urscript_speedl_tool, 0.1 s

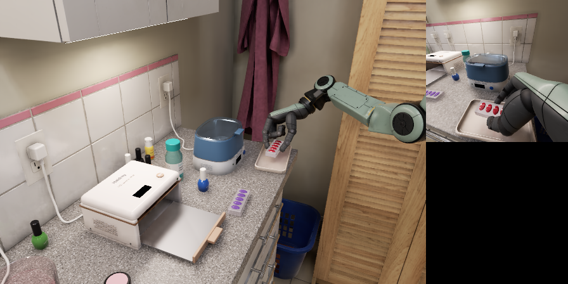R 206 502 983, -26 80 -54, -90 0 44, 19, tips 20 29 149, 20 80 150, 8 54 76, -13 52 68. Camera 552, 0 44 90, 100 1 0

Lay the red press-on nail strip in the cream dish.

speedl(in_tool([-0.046, -0.002, 0.067, 0.00, 0.00, 0.00]), a=5)
rq_move(247)
set_thumb([0.000, 0.000, 0.000])
set_index([0.000, 0.000, 0.000])
set_middle([0.000, -0.002, 0.016])
set_ring([0.000, -0.002, 0.013])
